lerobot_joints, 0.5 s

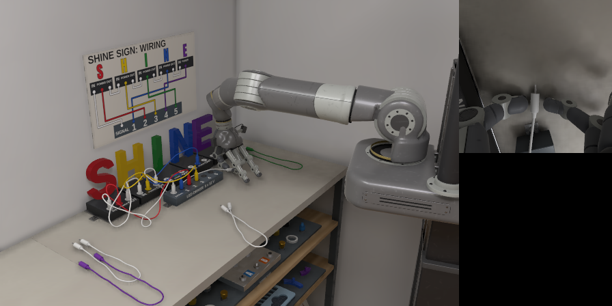R joints -1 85 -63 66 42 83 129, 630 -337 6, -12 -2 -99, -86 50 9, 22, tips 0 -24 158, 30 123 159, 0 22 160, -30 125 157. Torso joints 874. Base. Camera 57 1248 804, 31 -86 -40, -94 -34 -1
{"j1.pos": -0.8, "j2.pos": 84.7, "j3.pos": -62.8, "j4.pos": 65.6, "j5.pos": 41.8, "j6.pos": 83.3, "j7.pos": 128.5, "grip.pos": 15, "thumb_x.pos": 0.0, "thumb_y.pos": -23.6, "thumb_z.pos": 157.9, "index_x.pos": 30.3, "index_y.pos": 122.7, "index_z.pos": 158.8, "middle_x.pos": 0.0, "middle_y.pos": 21.9, "middle_z.pos": 160.0, "ring_x.pos": -30.3, "ring_y.pos": 124.8, "ring_z.pos": 156.8, "t1.pos": 874.3, "forward.pos": 0.0, "left.pos": 0.0, "turn_left.pos": 0.0}

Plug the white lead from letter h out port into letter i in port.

{"j1.pos": -0.8, "j2.pos": 84.7, "j3.pos": -62.8, "j4.pos": 65.5, "j5.pos": 41.8, "j6.pos": 83.3, "j7.pos": 128.6, "grip.pos": 5, "thumb_x.pos": 0.0, "thumb_y.pos": -17.4, "thumb_z.pos": 158.0, "index_x.pos": 30.3, "index_y.pos": 125.2, "index_z.pos": 157.1, "middle_x.pos": 0.0, "middle_y.pos": 12.7, "middle_z.pos": 160.0, "ring_x.pos": -30.3, "ring_y.pos": 125.0, "ring_z.pos": 156.6, "t1.pos": 874.2, "forward.pos": 0.0, "left.pos": 0.0, "turn_left.pos": 0.0}
